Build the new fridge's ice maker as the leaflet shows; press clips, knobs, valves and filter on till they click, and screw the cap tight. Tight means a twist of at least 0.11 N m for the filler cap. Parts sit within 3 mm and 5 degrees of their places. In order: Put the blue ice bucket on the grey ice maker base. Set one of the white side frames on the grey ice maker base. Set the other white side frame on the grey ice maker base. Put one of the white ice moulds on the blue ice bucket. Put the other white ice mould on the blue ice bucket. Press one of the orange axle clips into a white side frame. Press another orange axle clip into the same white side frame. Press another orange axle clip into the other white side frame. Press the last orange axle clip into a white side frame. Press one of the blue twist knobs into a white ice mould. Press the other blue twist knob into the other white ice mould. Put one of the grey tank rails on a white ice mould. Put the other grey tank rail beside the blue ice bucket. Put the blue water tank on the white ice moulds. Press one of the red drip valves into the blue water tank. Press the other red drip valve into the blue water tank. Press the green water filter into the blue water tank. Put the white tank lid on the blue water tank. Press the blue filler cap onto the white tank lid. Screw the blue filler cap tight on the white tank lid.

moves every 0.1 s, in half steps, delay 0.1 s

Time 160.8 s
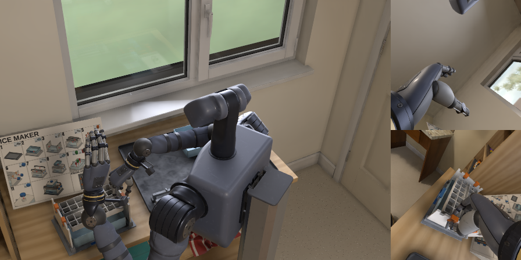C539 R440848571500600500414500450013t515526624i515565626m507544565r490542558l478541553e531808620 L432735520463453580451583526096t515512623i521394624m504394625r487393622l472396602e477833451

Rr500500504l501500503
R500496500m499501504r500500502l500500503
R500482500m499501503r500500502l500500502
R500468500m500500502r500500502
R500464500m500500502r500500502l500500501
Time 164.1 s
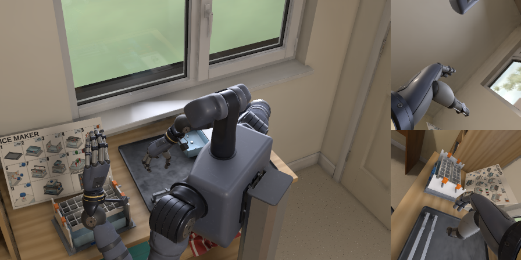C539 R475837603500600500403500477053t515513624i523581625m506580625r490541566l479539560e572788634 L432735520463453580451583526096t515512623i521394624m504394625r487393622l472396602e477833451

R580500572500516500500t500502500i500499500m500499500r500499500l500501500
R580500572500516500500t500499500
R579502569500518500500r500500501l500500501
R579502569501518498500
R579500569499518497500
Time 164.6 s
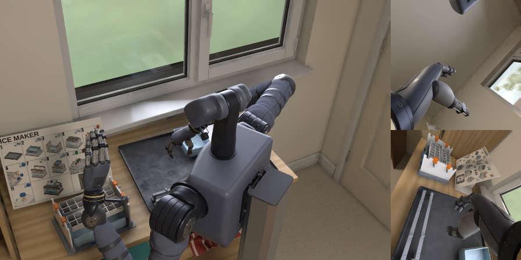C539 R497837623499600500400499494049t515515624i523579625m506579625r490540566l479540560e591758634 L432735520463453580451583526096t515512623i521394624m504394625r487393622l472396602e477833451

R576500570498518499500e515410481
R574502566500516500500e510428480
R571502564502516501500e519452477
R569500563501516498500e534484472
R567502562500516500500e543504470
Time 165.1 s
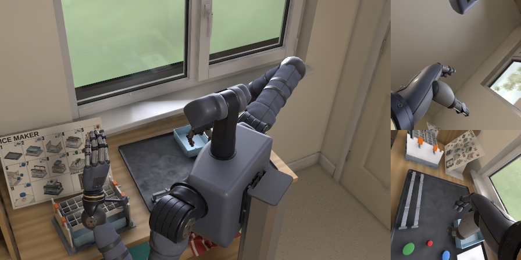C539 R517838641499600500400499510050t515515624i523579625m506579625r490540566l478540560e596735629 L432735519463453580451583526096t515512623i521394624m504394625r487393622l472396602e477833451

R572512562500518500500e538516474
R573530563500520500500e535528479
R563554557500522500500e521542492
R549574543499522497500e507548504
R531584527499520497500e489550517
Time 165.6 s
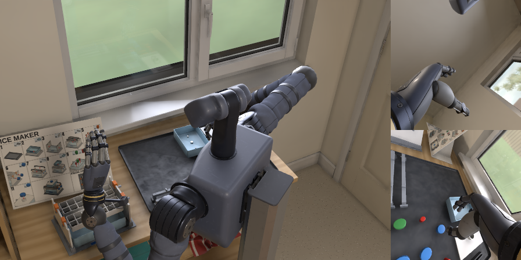C539 R535846658499600500404499529050t515515624i523579625m506579625r490540566l478540560e606741623 L432735519463453580451583526096t515512623i521394624m504394625r487393622l472396602e477833451

R516584512500518500500
R510572504503514499500
R504556500503510499500
R503540499500506500500
R501518498
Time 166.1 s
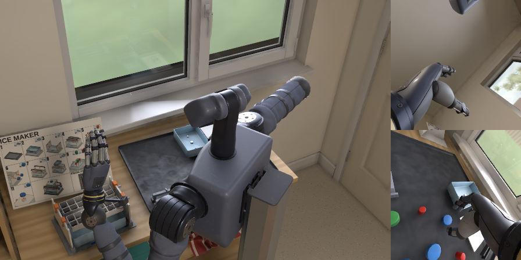C539 R538865661499600500409500541050t515515624i523579625m506579625r490540566l479540560e603754626 L432735520463453580451583526096t515512623i521394624m504394625r487393622l472396602e477833451

hold
hold
R498500499
hold
hold
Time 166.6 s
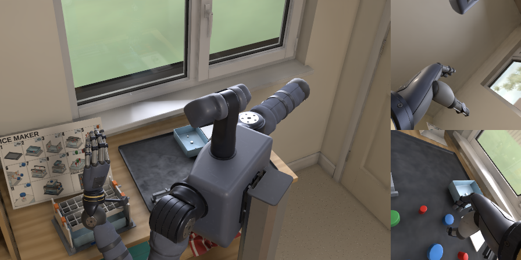C539 R538867660499600500409500542050t515515624i523579625m506579625r490540566l478540560e603757626 L432735519463453580451583526096t515512623i521394624m504394625r487393622l472396602e477833451

hold
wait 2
Re501502498
Re506502494
Re506504494
Re506506494
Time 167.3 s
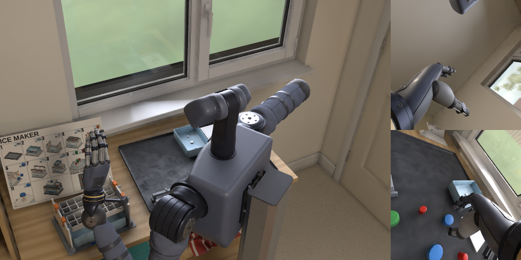C539 R538867660499600500409500541050t515515624i523579625m506579625r490540566l479540560e603757626 L432735520463453580451583526096t515512623i521394624m504394625r487393622l472396602e477833451

Re507508493
Re512510489
Re512510489
Re506506494
Re500500500
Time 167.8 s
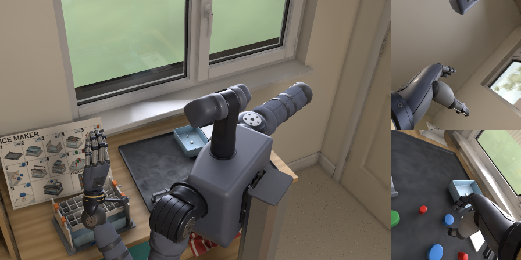C539 R538867660499600500409500541050t515515624i523579625m506579625r490540566l478540560e606759624 L432735520463453580451583526096t515512623i521394624m504394625r487393622l472396602e477833451

Re500498500
Re500500500
Re500502500
Re500500500
hold
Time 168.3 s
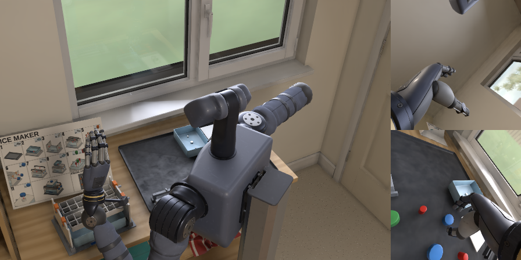C539 R538867660499600500409500542050t515515624i523579625m506579625r490540566l479540560e606760624 L432735520463453580451583526096t515512623i521394624m504394625r487393622l472396602e477833451

R497506501
R497514501501502498500
R499514502
hold
hold
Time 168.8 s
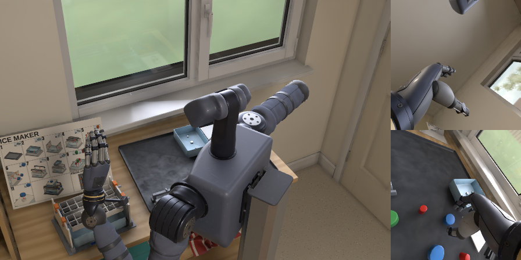C539 R538869661500600500409500543050t515515624i523579625m506579625r490540566l478540560e603759626 L432735520463453580451583526096t515512623i521394624m504394625r487393622l472396602e477833451

hold
R501500498500500500500
R500500500
hold
hold
hold
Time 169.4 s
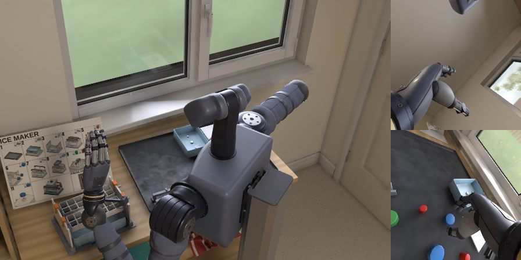C539 R538869661500600500410500543050t515515624i523579625m506579625r490540566l479540560e603759627 L432735520463453580451583526096t515512623i521394624m504394625r487393622l472396602e477833451

hold
hold
R500490500
R500482500
R499486497
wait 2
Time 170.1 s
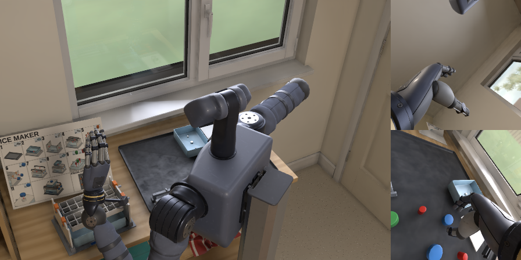C539 R538866660500600500409500543050t515515624i523579625m506579625r490540566l478540560e603756627 L432735519463453580451583526096t515512623i521394624m504394625r487393622l472396602e477833451

hold
hold
hold
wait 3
Re502504497
Re507508493
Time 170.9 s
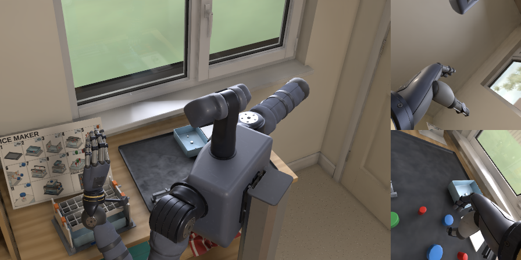C539 R538866660500600500409500542050t515515624i523579625m506579625r490540566l479540560e603756627 L432735520463453580451583526096t515512623i521394624m504394625r487393622l472396602e477833451

Re512514489
Re518516483
hold
hold
hold
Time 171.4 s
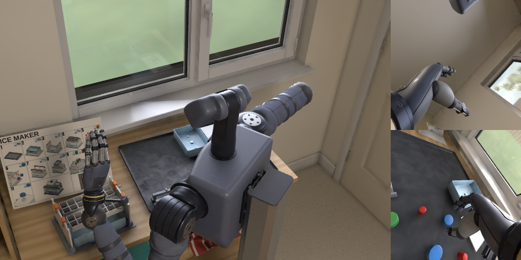C539 R538866660500600500410500543050t515515624i523579625m506579625r490540566l479540560e606759624 L432735520463453580451583526096t515512623i521394624m504394625r487393622l472396602e477834451

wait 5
R500510500e485496512
R500516500e475494520
R502512501e485496512
hold
hold
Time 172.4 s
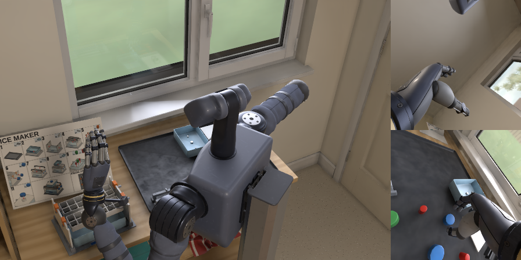C539 R538869660501600500409501543050t515515624i523579625m506579625r490540566l478540560e603758627 L432735520463453580451583526096t515512623i521394624m504394625r487393622l472396602e477833451

hold
R500500500
hold
hold
hold
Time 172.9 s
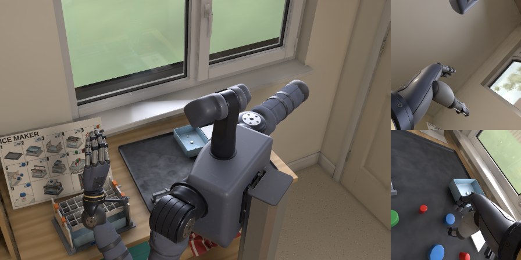C539 R538869661500600500409500543050t515515624i523579625m506579625r490540566l479540560e603759627 L432735520463453580451583526096t515512623i521394624m504394625r487393622l472396602e477833451

hold
R500490500
R500484500
R499490497
R498496499
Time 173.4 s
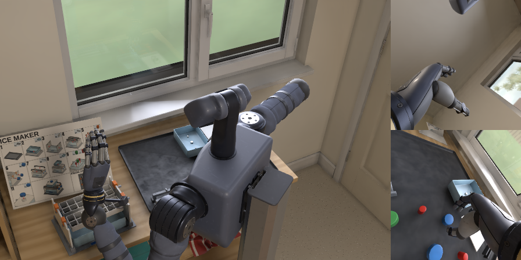C539 R538867661500600500409500543050t515515624i523579625m506579625r490540566l479540560e603757626 L432735520463453580451583526096t515512623i521394624m504394625r487393622l472396602e477833451

hold
hold
R500482500
R501464498e504468498 Le501500498
R501458498e504464493
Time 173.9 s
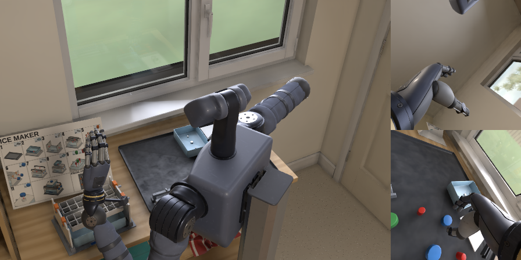C539 R538864661500600500410500543050t515515624i523579625m506579625r490540566l479540560e603755626 L432735520463453580451583526096t515512623i521394624m504394625r487393622l472396602e477833451

R500454500e509464489
R500448500
R498462499
R498482499
hold
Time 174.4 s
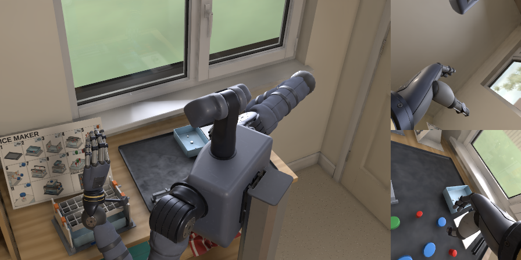C539 R538853661500600500409500543050t515515624i523579625m506579625r490540566l479540560e606746624 L432735519463453580451583526096t515512623i521394624m504394625r487393622l472396602e477833451

hold
hold
hold
R497500498501498498500
R490498496501494498500
R484498495503490499500
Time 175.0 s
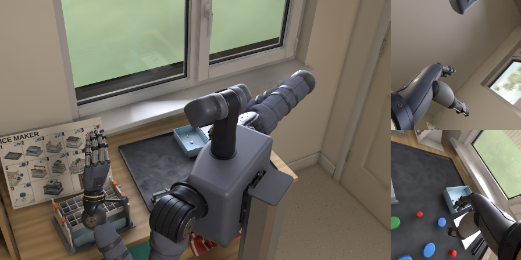C539 R537852660501600500409501541050t515515624i523579625m506579625r490540566l479540560e606746624 L432735519463453580451583526096t515512623i521394624m504394625r487393622l472396602e477833451

R480496494504486498500
R475494491503482495500
R468494487503480495500e485500512
R462496485505478496500e480500516
R460496481505474496500e478502517
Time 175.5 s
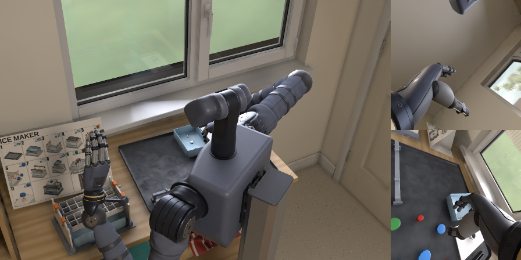C539 R530851658504600504404503527050t515515624i523579625m506579625r490540566l478540560e603747626 L432735520463453580451583526096t515512623i521394624m504394625r487393622l472396602e477833451

R455494478505470496500e478506517
R452496474508468495500e481510514
R452496472508468495500e479516515
R449496468508466495500e477516514
R448494467508466498500e477518514
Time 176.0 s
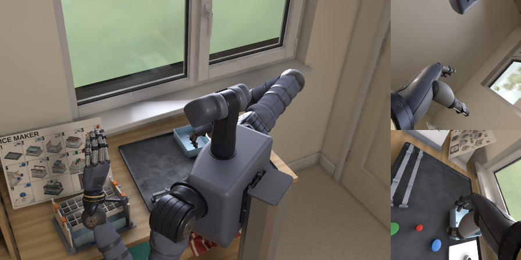C539 R516850651506599513400506495050t515515624i523579625m506579625r490540566l479540560e596750631 L432735520463453580451583526096t515512623i521394624m504394625r487393622l472396602e477833451

R449496465508466498500e480522513 Le504500500
R449494465510466499500
R453494465512466500500
R455492467513466501500
R458492469513470501500e485530505
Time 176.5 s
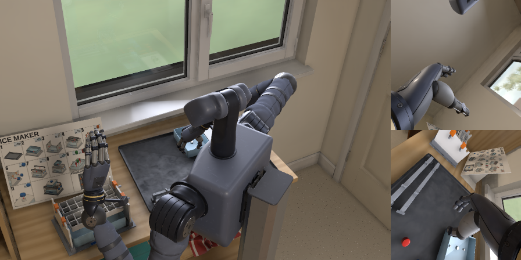C539 R504849643501597523406509467050t515515624i523579625m506579625r490540566l478540560e592755634 L432735520463453580451583526096t515512623i521394624m504394625r487393622l472396602e478833451

R465490473513472501500e496542500 Le488506500
R471488479513474501500e502546494
R473486483518474502500e504550490
R476484489521476504500e509552487
R488484500519482503500e511538486
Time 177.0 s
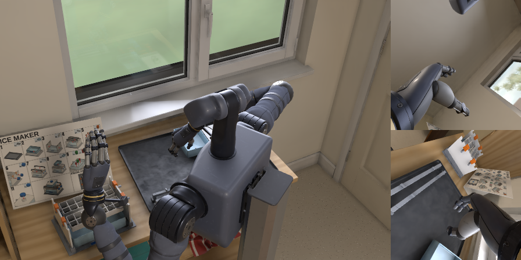C539 R495846637493593535417514447050t515515624i523579625m506579625r490540566l479540560e590765634 L432735520463453580451583526096t515512623i521394624m504394625r487393622l472396602e477833451

R492482509515490502500e515536484
R493492519500512507500e516554475
R497504531484534511500e521570463
R510512540476544511500e523574456
R527516543476548511500e528568449
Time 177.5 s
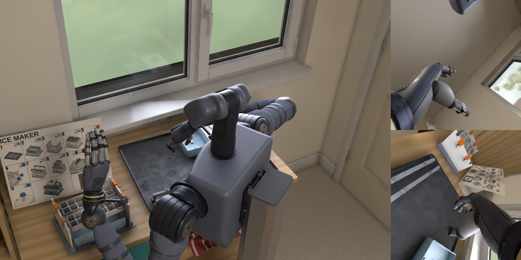C539 R494844642491593536411509456050t515515624i523579625m506579625r490540566l478540560e595779627 L432735519463453580451583526096t515512623i521394624m504394625r487393622l472396602e477833451

R543518544477548509500e528560444
R556520543478548505500e529550443
R566524542479546503500e528544442
R572524539482544503500e527536443
R577524532482542503500e525528445
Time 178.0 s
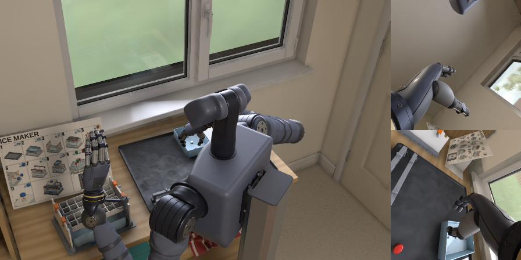C539 R508850653497598518400497498050t515515624i523579625m506579625r490540566l478540560e602795612 L432735519463453580451583526096t515512623i521394624m504394625r487393622l472396602e477833451

R577522528483538501500e523522448
R576520522487534499500e521518452
R572518517489530498500e520512458
R566516511491526499500e518508464
R554512508491522499500e515506469
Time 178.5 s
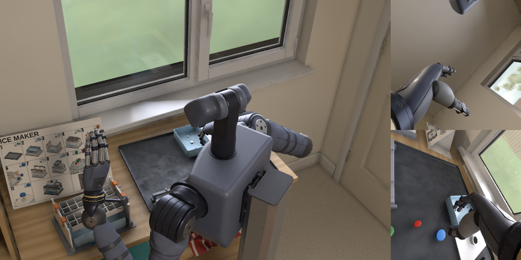C539 R529855660500600505405498532050t515515624i523579625m506579625r490540566l478540560e609801598 L432735519463453580451583526096t515512623i521394624m504394625r487393622l472396602e477833451

R542510505494516498500 L500500500
R528506504496512500500
R515504502
R506500502
hold
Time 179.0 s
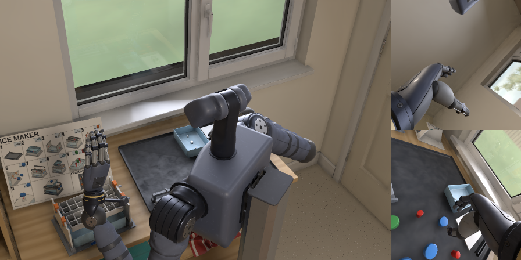C539 R538857661500600500409500542050t515515624i523579625m506579625r490540566l479540560e612802593 L432735520463453580451583526096t515512623i521394624m504394625r487393622l472396602e477833451

hold
R498504499
R498518499
R500534500
R500538500
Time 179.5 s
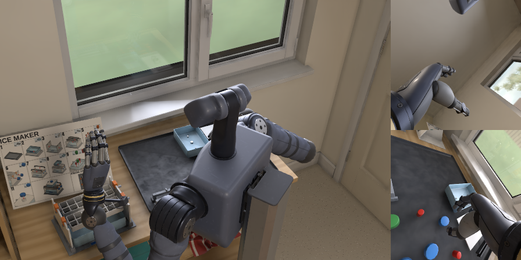C539 R538860660500600500409500542050t515515624i523579625m506579625r490540566l479540560e611802593 L432735519463453580451583526096t515512623i521394624m504394625r487393622l472396602e477833451

R499534502
R500520500
hold
hold
hold
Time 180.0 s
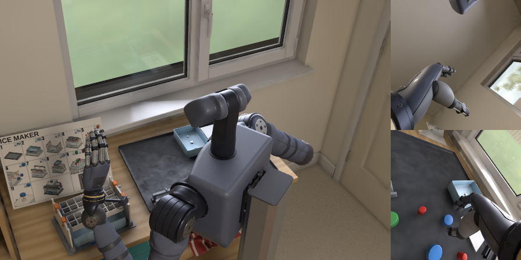C539 R538866661500600500409500542050t515515624i523579625m506579625r490540566l478540560e610804592 L432735520463453580451583526096t515512623i521394624m504394625r487393622l472396602e477833451

R502516501
R501532503
R501534503
R502532501
R501530498
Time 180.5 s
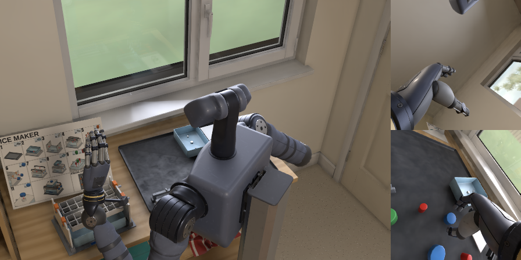C539 R538872661500600500409500542050t515515624i523579625m506579625r490540566l478540560e608806592 L432735520463453580451583526096t515512623i521394624m504394625r487393622l472396602e477833451

R498528499
R500516500
hold
hold
Rt500505500i500496500m500496500
Ri500495500m500495500
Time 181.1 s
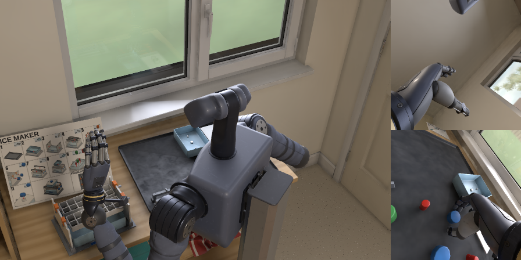C539 R538877661500600500409500542049t515515624i523579625m506579625r490540566l479540560e606808592 L432735520463453580451583526096t515512623i521394624m504394625r487393622l472396602e477833451

Rt500505500i500495500m500495500
Rt500504500i500495500m500495500
Rt500503500i500495500m500495500
Rt500503500i500495500m500495500
Rt500503500i500495500m500495500
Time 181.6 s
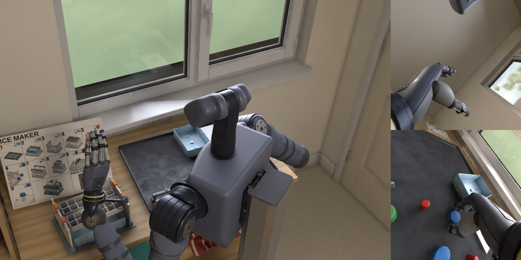C539 R538877661500600500409500542035t515521624i523571625m506571625r490540566l479540560e606808592 L432735520463453580451583526096t515512623i521394624m504394625r487393622l472396602e477833451

Rt500504500i500495500m500495500
Rt500504500i500495500m500495500
Rt500501500i500499500m500499500
Rt500508498i500497498m500497498r500500499l500500499
Rt501516496i499493498m500494497r500500497l500500497
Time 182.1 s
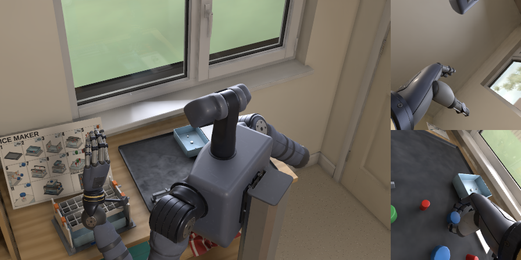C539 R538877661500600500409500542029t515523625i524566626m506566626r490540566l478540560e606808592 L432735520463453580451583526096t515512623i521394624m504394625r487393622l472396602e477833451

Rt502521494i499491497m500491496l501500497
Rt502519495i499491498r500500497
Ri499490497m500490496r500500497l501501498
Rl500500498
Rt501519495m500490497r500500497l500500498
